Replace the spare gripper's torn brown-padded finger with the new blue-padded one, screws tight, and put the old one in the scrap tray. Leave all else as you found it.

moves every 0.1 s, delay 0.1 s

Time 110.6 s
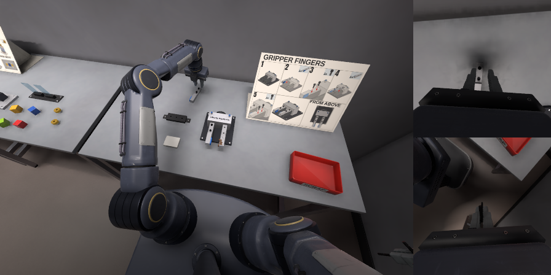C559 R612609240501600500589500546005e539526224 L490640423508597523594501465036e451569340 E513558

L513468458
L516478451499498500500
L517488448499497500500
L518495445500497499500e493471475
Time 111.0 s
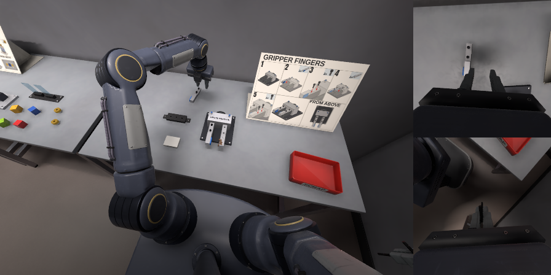C559 R612609240501600500589500546005e539526224 L497630404507597523595500468036e448553329 E513558

L518498443500497499500e495475476
L519499441499497500500e499476476
L519499443499497500500e503479477
L519500443499497500500e504481478
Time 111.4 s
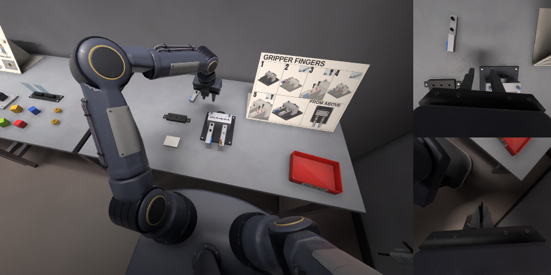C559 R612609240501600500589500546005e539526224 L504630384507597523596500472036e447545321 E513558

L519500442499497500500e504483478
L518499443500497500500
L518501443500497500500
L517503448
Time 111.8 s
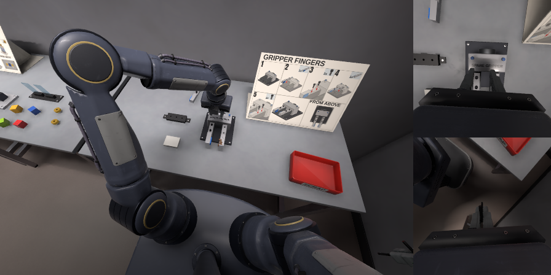C559 R612609240501600500589500546005e539526224 L513630357505597524597500477036e450535310 E513558

L515506453499498500500
L510509466499498500500
L507510479
L503509490
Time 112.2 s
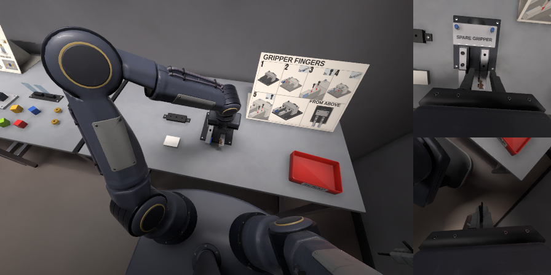C559 R612609240501600500589500546005e539526225 L518634342505597524598500480036e454533307 E513558

L501507496
hold
L499501500
L499500500
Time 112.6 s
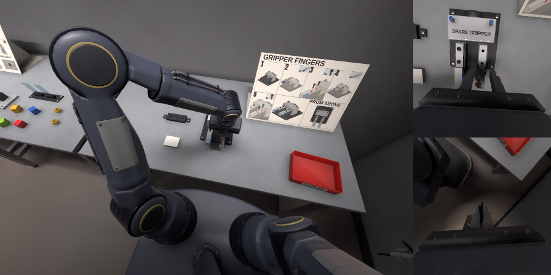C559 R612609240501600500589500546005e539526224 L518636341505597523598500479036e455534307 E513558

hold
hold
L500504500500500499497
L499508500
L499511499500499500500
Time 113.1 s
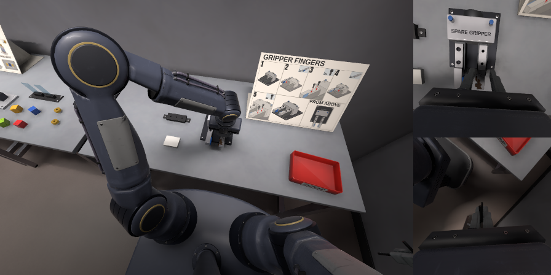C559 R612609240501600500589500546005e539526224 L518637342506597523598499479036e455534308 E513558

L499512499
L499510499
L499506500501500500500
L500503500
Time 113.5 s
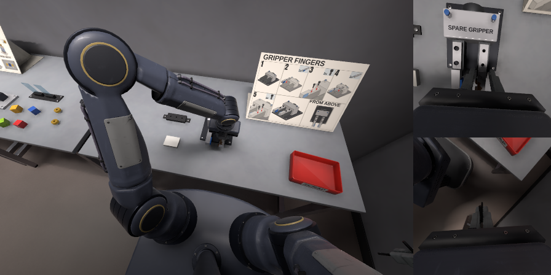C559 R612609240501600500589500546005e539526224 L518642341505597524598500480033e457535310 E513558

hold
L499500499500500500497
L499499499500500500467
hold
hold
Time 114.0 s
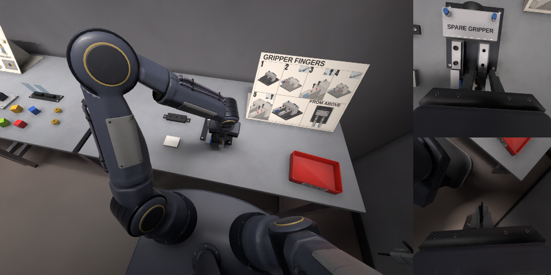C559 R612609240501600500589500546005e539526224 L518642341505597524598500480033e458535310 E513558

hold
hold
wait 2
L499494500
L501488499500501500500
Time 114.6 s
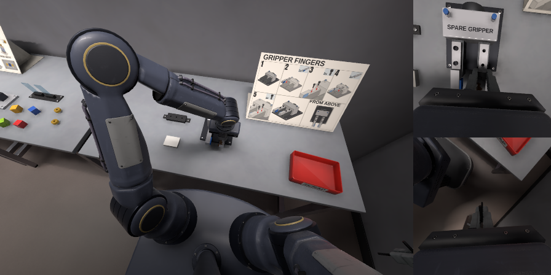C559 R612609240501600500589500546005e539526224 L518642341505597524598500480020e457535309 E513558

L509482496500503500500
L519480491500507500500
L533482485500512500500e510501503
L544488480500516500500e519505508
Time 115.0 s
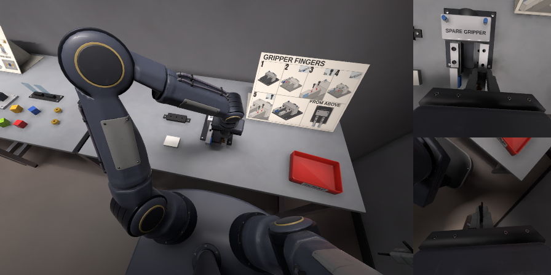C559 R612609240501600500589500546005e539526224 L522636340506597523597500475020e457534308 E513558

L550494478500518500500e528508510
L554496476500519499500e533510509
L555498475500520499500e536512509
L555499475500520499500e537515508
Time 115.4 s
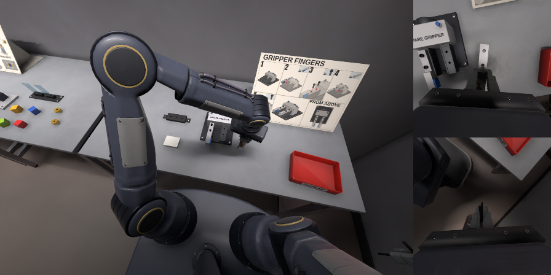C559 R612609240501600500589500546005e539526224 L543632332511597521588500452020e468537312 E513558

L554499476500520499500
L554499475500520499500
L554499475501520500500
L554499475501519500500
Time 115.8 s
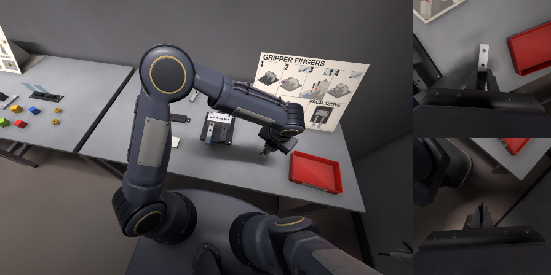C559 R612609240501600500589500546005e538526224 L569632320518597516568500426020e488546314 E513558

L553500476500519499500
L550501477500519499500e538526497
L547505478500518499500
L542509481500515499500
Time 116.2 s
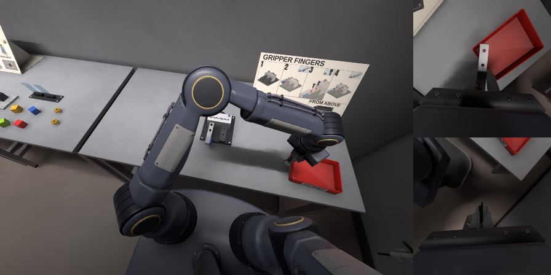C559 R612609240501600500589500546005e538526224 L592633311521597510544500410020e506557312 E513558

L534511484500513499500
L528511487500511499500
L518508492500507499500
L510505494500504499500
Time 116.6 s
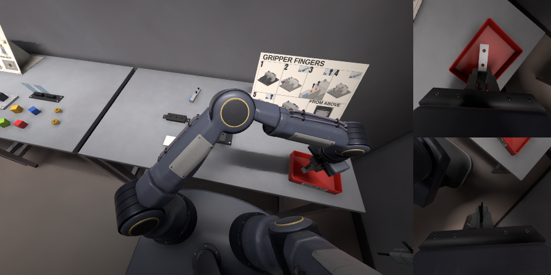C559 R611609240501600500589500546005e538526225 L604638305523597506529500404020e514564310 E513558

L504501497
hold
hold
hold
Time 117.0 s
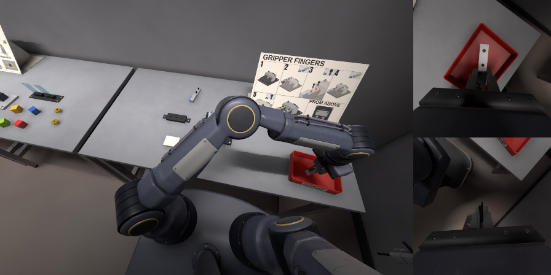C559 R611609240501600500589500546005e538526224 L608639304524597506525499403020e517567308 E513558

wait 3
L498498500
hold
hold
L499499499
L499500499
L499507500
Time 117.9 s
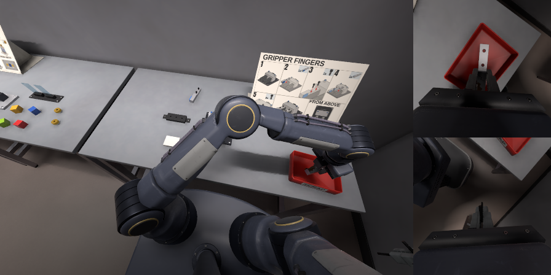C559 R611609240501600500589500546005e538526224 L608639304524597506525499403020e517567308 E513558

L500515501
L500522502501500500500
L500526502
L500522501
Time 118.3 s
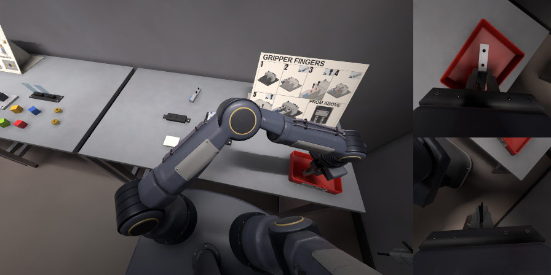C559 R611609240501600500589500546005e538526224 L608646304524597506525500403020e518569309 E513558

L500516501500500500500
L499509500
L499504499
hold
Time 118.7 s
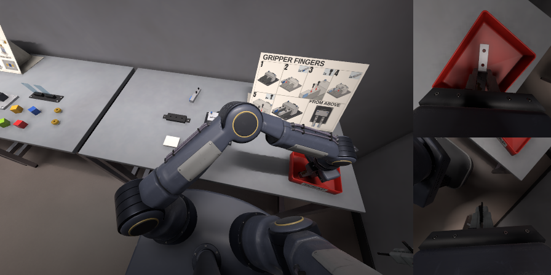C559 R611609240501600500589500546005e538526224 L608653305523597506525500403020e520572309 E513558

hold
L499499499
hold
hold
hold
L499499500500500500512
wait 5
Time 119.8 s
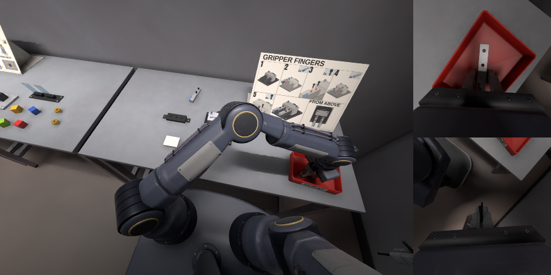C559 R611609240501600500589500546005e538526224 L608653305523597506525500403032e520573309 E513558

L499497499
L499491499
L497482500
L493473504500499500500
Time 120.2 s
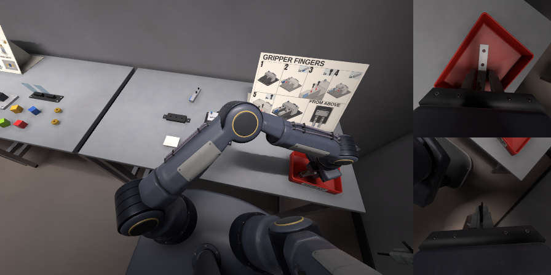C559 R611609240501600500589500546005e538526224 L608649305523597506525500403032e519571309 E513558

L487468510500497500503
L478470519500495500500
L469473527500494500506
L464477531500493500500
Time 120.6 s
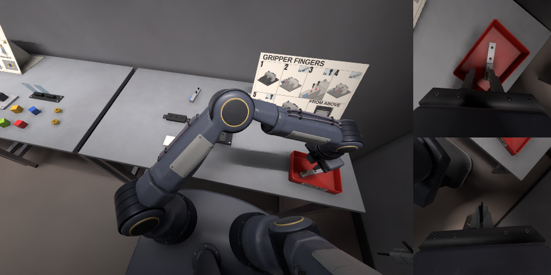C559 R611609240500600500589500546005e538526225 L600637313523597508531500405035e510562313 E513558

L460480534500492500500e464480518
L458485534500491501500e463484517
L456490535500491501500
L455494535500492500500
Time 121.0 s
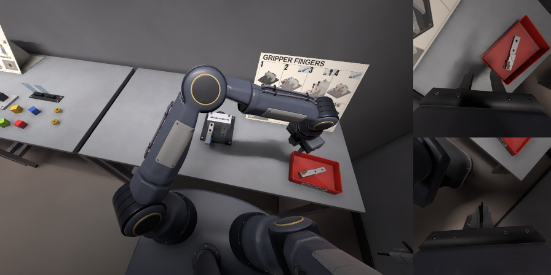C559 R612609240500600500589500546005e538526224 L583630327522597511543500410038e494554319 E513558

L454497535500493500500
L453498535500492500500
L454498535500492501500
L454498536500492501500
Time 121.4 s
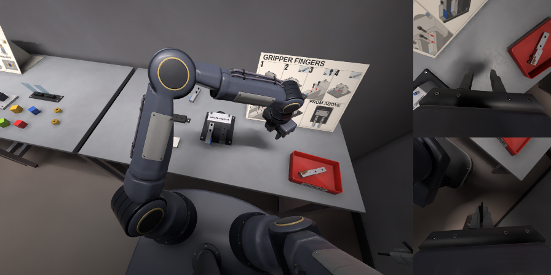C559 R612609240500600500589500546005e539526224 L566630340521597513552500414038e481550322 E513558

L454498535500492500500e464496506
L453498535500492500500e464497505
L454498534500493500500e467497503
L454498535500492500500e469497501
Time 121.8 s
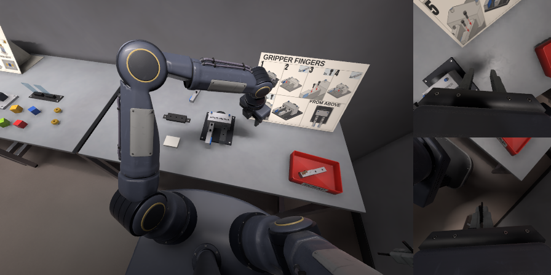C559 R612609240501600500589500546005e539526224 L546629355519597515561500421038e466547324 E513558

L455498534500492500500e472499500
L455498535500492501500e473500500
L455498536500492501500
L457499538500491500500
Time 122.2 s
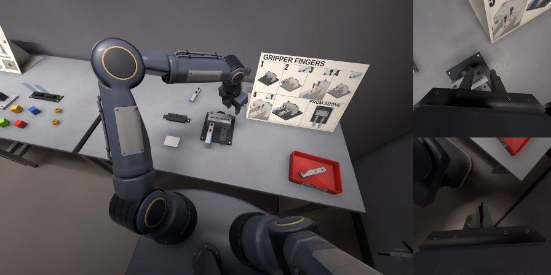C559 R612609240501600500589500546005e539526224 L527629370517597517570500428038e454547324 E513558

L460501540500489500500
L463502543501488500500
L465504545501487500500
L466506544500487500500
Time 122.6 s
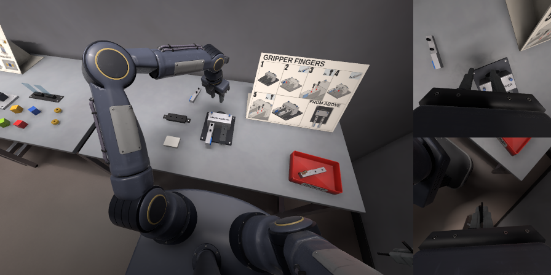C559 R612609240501600500589500546005e539526224 L509630390514597520582500442038e446550327 E513558

L465509543500487500500
L463515541501488501500
L463519537501490501500e493522515
L465521532501492500500
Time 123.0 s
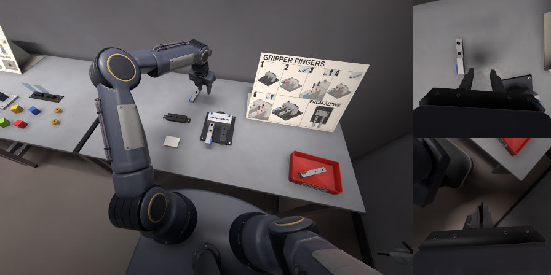C559 R612609240501600500589500546005e539526224 L496635406510597521590500456038e445556331 E513558

L469521527500493500500
L478519518500495500500
L487515511
L494511505501499500500
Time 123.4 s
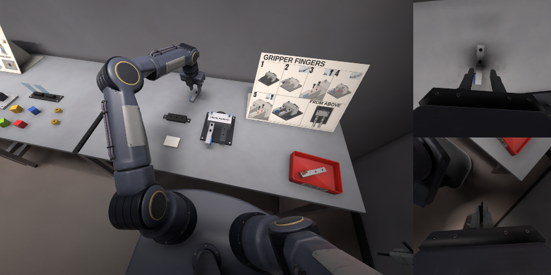C559 R612609240501600500589500546005e539526224 L484644416508597522593500464038e443566337 E513558

L498506501
L500503499
hold
hold
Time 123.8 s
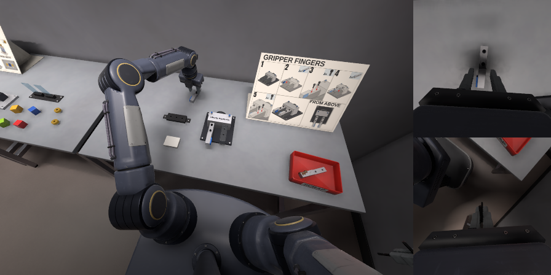C559 R612609240501600500589500546005e539526224 L483646417508597522593500464038e442566338 E513558

hold
hold
hold
L501499498
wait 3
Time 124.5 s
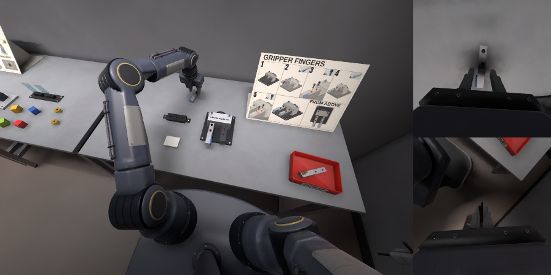C559 R612609240501600500589500546005e539526224 L484646416508597523593500464038e443566338 E513558

L500505499500500500497
L500510499500500500494
L500514499
L500514500500500500493
L500511500
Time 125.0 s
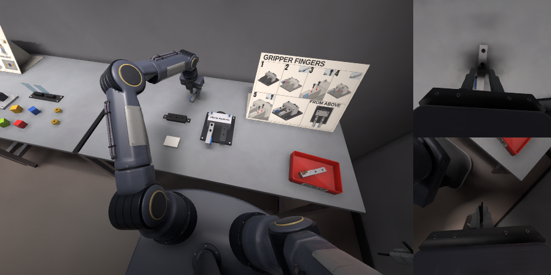C559 R612609240501600500589500546005e539526224 L484650416508597522593500464032e443568338 E513558

L500507500
L500503499
L500501499501500499469
hold
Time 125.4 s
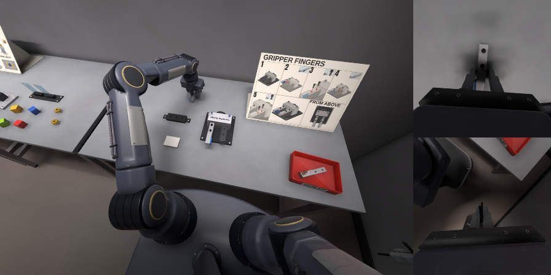C559 R612609240501600500589500546005e539526224 L484654417508597522593500464031e443569339 E513558

L500499499500500500500
L500499499
L500498499
L499493499
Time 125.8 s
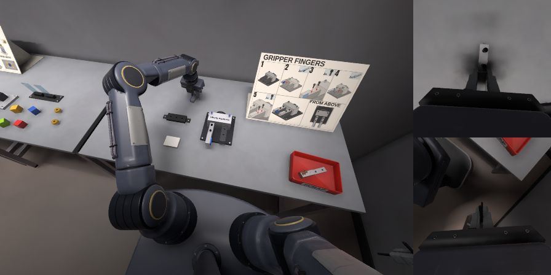C559 R612609240501600500589500546005e539526224 L484654417509597522593500464020e443569339 E513558

L500485498
L503472493
L506462486
L509453478501499501500
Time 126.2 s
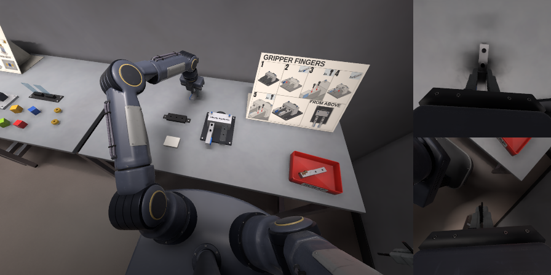C559 R612609240501600500589500546005e539526224 L485646415509597523593500464020e443563336 E513558

L513454471500498502500
L516461463500497502500e500470477
L518473457500497502500
L521485450501497502500
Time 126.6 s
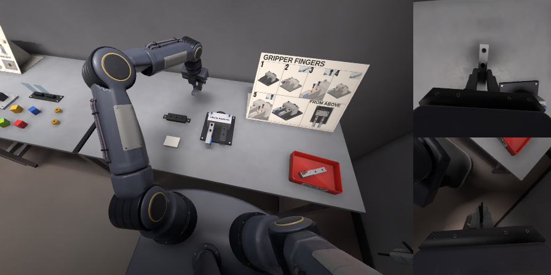C559 R612609240501600500589500546005e539526224 L490630404506597523594502467020e443553329 E513558

L522495447500497502500
L524499444500497502500
L525499443500497502500
L524499443500496503500
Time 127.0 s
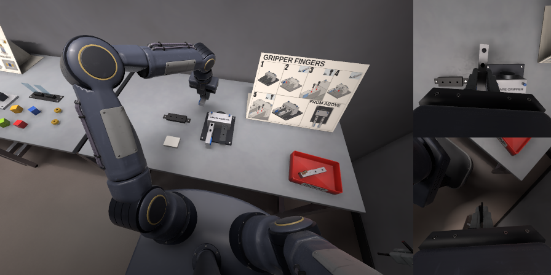C559 R612609240501600500589500546005e539526224 L501627380502597525596506472020e446540316 E513558

L524499442500496503500
L523502444501497502500
L523506445501497502500e514493490
L520513452500497502500
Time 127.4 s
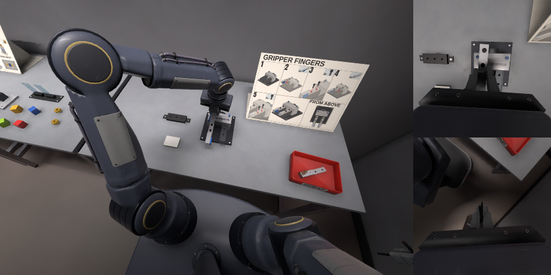C559 R612609240501600500589500546005e539526224 L511628356497596526597510477020e452535309 E513558

L517519460500497502500
L512521472
L506517485
L501512493
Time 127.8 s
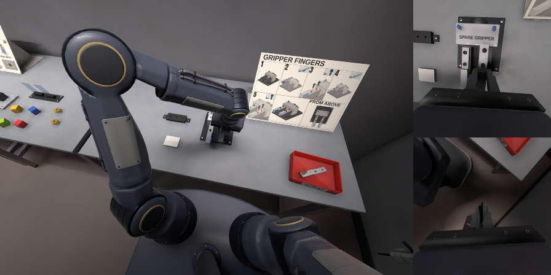C559 R612609240501600500589500546005e539526225 L517634343493596527597512480020e458535310 E513558

L500508497
L500503499
hold
L499500500
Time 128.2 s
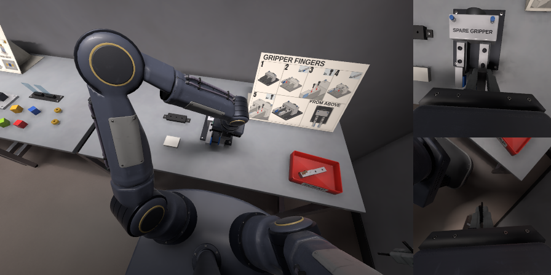C559 R612609240501600500589500546005e539526224 L518638341493596526597512480020e460536311 E513558

hold
hold
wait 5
L498503498
L498506498
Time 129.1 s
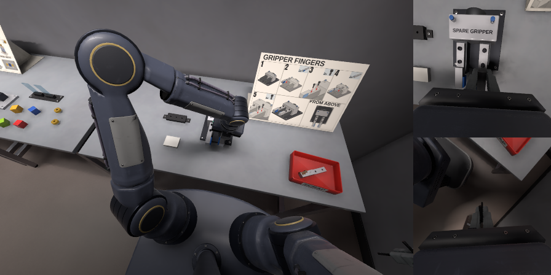C559 R612609240501600500589500546005e539526224 L518639341494596526597512480020e460536311 E513558

L499507498
L500505498
L500503499
hold
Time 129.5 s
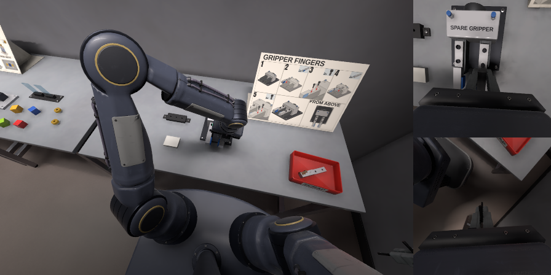C559 R612609240501600500589500546005e539526224 L518641340494596526597512480020e461537312 E513558

L501499499
L502499498
L502500499499500497500
L500501499498500494500
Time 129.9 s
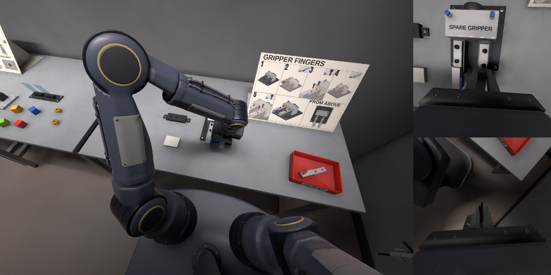C559 R612609240501600500589500546005e539526224 L518642340493596526597512480020e462537312 E513558

L499501499498500491500
L499500499499500492500
L499500501499500495500
L499500502
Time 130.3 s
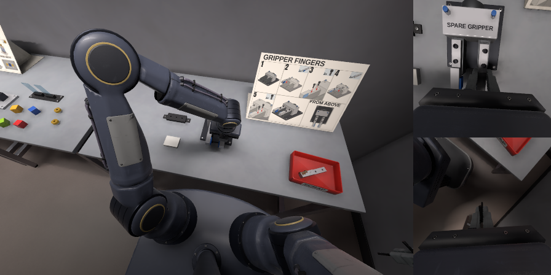C559 R612609240501600500589500546005e539526224 L518642340504597524598501480020e457536312 E513558

L499499503
L500499503
L499500502
hold
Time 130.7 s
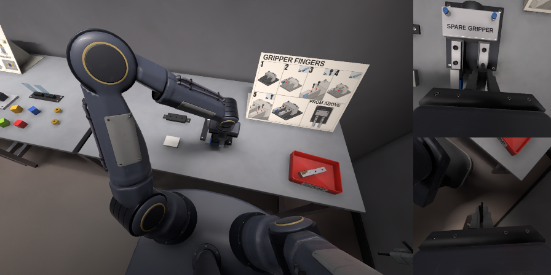C559 R612609240501600500589500546005e539526225 L518642341505597523598500480020e456536312 E513558

hold
L499499500500500500500
hold
hold
hold
L499499499
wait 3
L499500500500500500512
hold
hold
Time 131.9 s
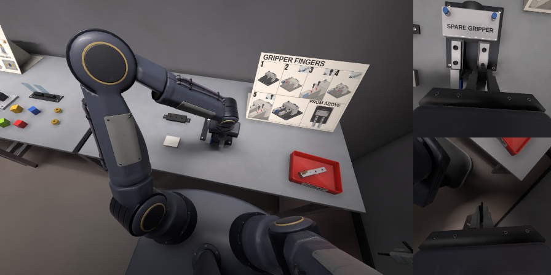C559 R612609240501600500589500546005e539526224 L518642341505597523598500480020e456536312 E513558

hold
R499499500 L500498499
R497500502500498500500 L499491500
R491500508500493500500 L497483501
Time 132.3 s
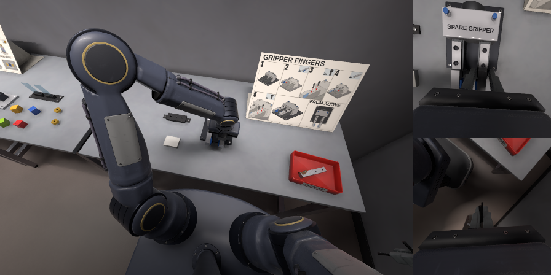C559 R612609240501600500589500546005e539526224 L518642341505597523598500480032e456536312 E513558

R480500520500483500500 L487472503
R469501532500473500500 L476466505501501500500
R461502541500466501500e490510476 L464465508501505500500
R459502543501464501500e498509476 L457472509501511500497
